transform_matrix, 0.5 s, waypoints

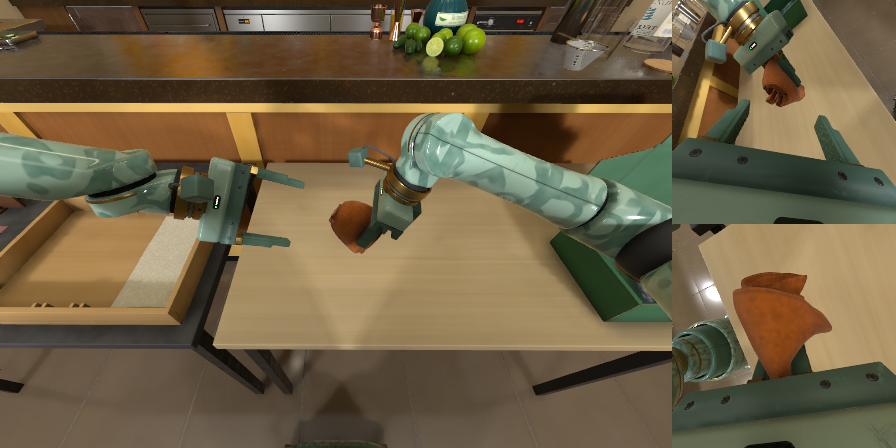R 478 -54 153, -1 39 -92, 98 -17 -8, 15. L 461 75 235, 21 -85 -48, -63 26 -73, 85. Base. Head 0 49. Camera 178 0 530, 66 0 -75, 0 -100 0
right matrix: 0.193 0.981 -0.009 0.478 0.906 -0.175 0.385 -0.054 0.377 -0.082 -0.923 0.153; gripper: 0.015
left matrix: -0.746 -0.632 0.211 0.461 -0.458 0.255 -0.852 0.075 0.485 -0.732 -0.479 0.235; gripper: 0.085
base: 0.000 0.000 0.000
head: -0.001 0.849

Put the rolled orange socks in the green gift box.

right matrix: 0.677 0.733 0.062 0.464 0.704 -0.670 0.235 -0.062 0.213 -0.115 -0.970 0.162; gripper: 0.009
left matrix: -0.745 -0.633 0.211 0.459 -0.458 0.256 -0.851 0.082 0.485 -0.731 -0.480 0.238
